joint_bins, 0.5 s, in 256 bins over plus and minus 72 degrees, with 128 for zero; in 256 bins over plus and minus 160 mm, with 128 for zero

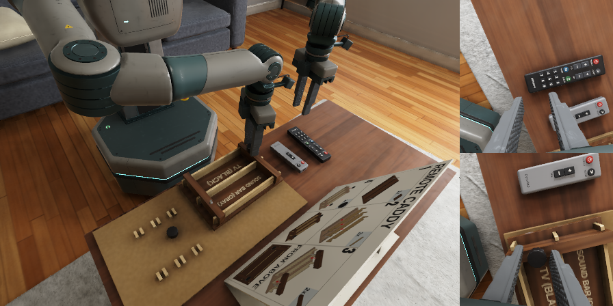R joints 81 7 -95 90 -100 84 15, 562 75 499, 0 0 -100, 93 -36 0, 40. L joints 71 51 -74 111 -101 96 136, 559 286 551, 0 1 -100, 98 -21 0, 38. Torso joints 358. Camera 915 -307 1014, -52 44 -73, 62 79 3

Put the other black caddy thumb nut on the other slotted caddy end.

133 138 131 136 132 131 125 79 128 127 128 128 128 128 129 76 128
